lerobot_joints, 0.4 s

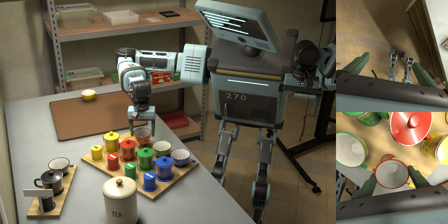R joints -37 99 66 124 91 -86 24, 401 -396 844, -1 0 -100, 31 -95 0, 78. L joints 149 48 -82 119 -60 105 -104, 392 203 1057, 0 0 -100, 0 -100 0, 110. Torso joints 326. Base. Camera 1640 151 1654, -84 -29 -46, -33 94 0
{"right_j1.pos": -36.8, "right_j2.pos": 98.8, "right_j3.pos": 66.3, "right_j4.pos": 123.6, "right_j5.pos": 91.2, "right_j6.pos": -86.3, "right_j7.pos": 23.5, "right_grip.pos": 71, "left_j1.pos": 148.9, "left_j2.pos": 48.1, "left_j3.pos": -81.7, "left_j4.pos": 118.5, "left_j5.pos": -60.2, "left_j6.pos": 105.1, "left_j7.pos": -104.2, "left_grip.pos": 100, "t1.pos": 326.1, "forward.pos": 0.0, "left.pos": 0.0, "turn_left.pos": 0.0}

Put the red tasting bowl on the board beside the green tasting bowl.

{"right_j1.pos": -37.1, "right_j2.pos": 101.1, "right_j3.pos": 66.2, "right_j4.pos": 123.2, "right_j5.pos": 91.5, "right_j6.pos": -85.1, "right_j7.pos": 25.4, "right_grip.pos": 62, "left_j1.pos": 148.9, "left_j2.pos": 48.1, "left_j3.pos": -81.6, "left_j4.pos": 118.5, "left_j5.pos": -60.2, "left_j6.pos": 105.1, "left_j7.pos": -104.2, "left_grip.pos": 100, "t1.pos": 326.0, "forward.pos": 0.0, "left.pos": -0.3, "turn_left.pos": 0.0}
